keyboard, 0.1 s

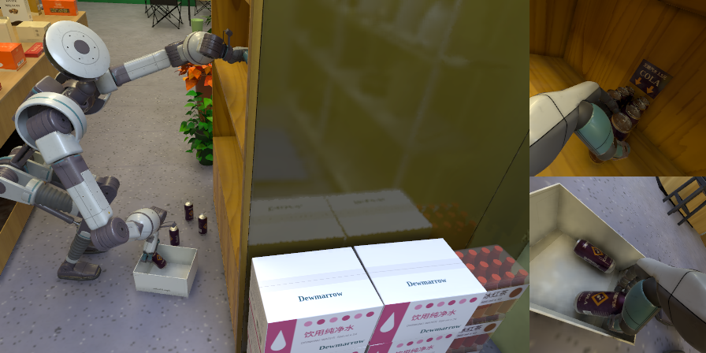R -519 1536 1420, -13 95 27, -24 24 -94, 50, tips 21 23 153, 30 94 155, 6 94 154. L 46 494 1520, 78 49 -38, -44 1 -90, 63, tips 22 -16 153, 30 -100 155, 6 -100 154. Base. Camera 1657, 4 56 83, 100 -7 0

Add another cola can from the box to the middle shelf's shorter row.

R> x15
